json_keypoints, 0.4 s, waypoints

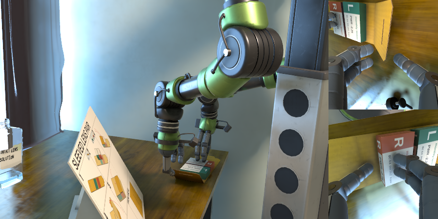R 322 -81 780, -17 34 -92, -42 82 38, 31, tips 0 -24 146, 12 24 147, -12 24 147. L 245 132 824, 24 -48 -84, -39 75 -54, 31, tips 0 25 145, 12 -23 146, -12 -23 146. Base. Camera -575 942 1272, 71 -66 -23, -67 -74 4
{"right": {"points": [343.0, -122.0, 890.6, 332.9, -101.7, 770.1, 311.4, -60.1, 789.6], "thumb": [0.0, -24.3, 145.5], "index": [11.5, 23.6, 147.0], "middle": [-11.5, 23.6, 147.0]}, "left": {"points": [216.4, 189.8, 925.5, 235.6, 151.5, 810.5, 255.4, 113.3, 837.9], "thumb": [0.0, 24.9, 145.4], "index": [11.5, -23.2, 146.5], "middle": [-11.5, -23.2, 146.4]}, "base": [0.0, 0.0, 0.000]}

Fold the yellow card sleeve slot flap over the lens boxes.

{"right": {"points": [341.2, -121.5, 885.7, 331.1, -101.3, 765.4, 310.9, -61.8, 783.3], "thumb": [0.0, -24.7, 145.7], "index": [11.5, 19.9, 147.4], "middle": [-11.5, 20.1, 146.7]}, "left": {"points": [216.4, 191.5, 920.2, 235.4, 155.0, 804.5, 255.3, 115.5, 831.9], "thumb": [0.0, 25.0, 145.3], "index": [11.5, -23.1, 146.2], "middle": [-11.5, -23.9, 146.9]}, "base": [0.1, -0.2, 0.000]}
